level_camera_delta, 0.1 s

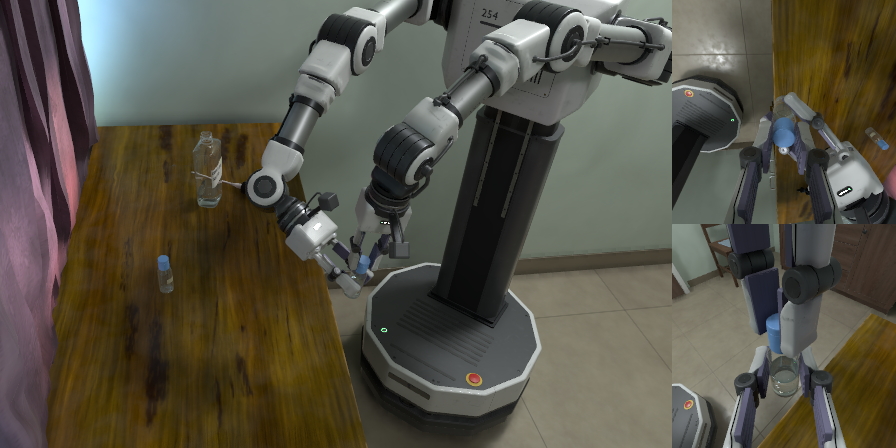R 90 700 748, 74 43 -52, -57 -1 -82, 27. L 97 649 745, -15 98 9, -98 -13 -16, 22. Camera 906, 5 61 79, 100 -8 0

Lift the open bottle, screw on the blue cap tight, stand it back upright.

R500500500500500499494 L500502500492554505494
